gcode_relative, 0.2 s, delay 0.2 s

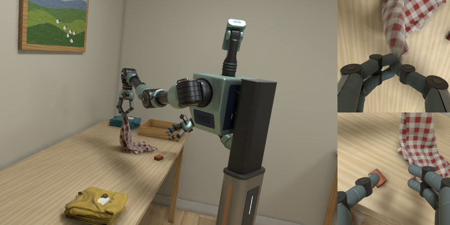R 467 -115 149, 55 58 -60, 81 -53 24, 41, tips 0 -30 145, 12 29 147, -12 29 147. L 672 80 245, 1 0 -100, -86 -51 -1, 0, tips 0 4 142, 12 -5 144, -12 -5 144. Base. Camera -761 1235 646, 67 -72 -19, -71 -70 12

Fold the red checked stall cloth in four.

T1 G91 G1 X0.0 Y0.4 Z0.1 A0.0 B0.0 C0.0 S41.6
T2 G91 G1 X0.0 Y0.4 Z0.0
M100 (base) 0.5 45.1 -3.2
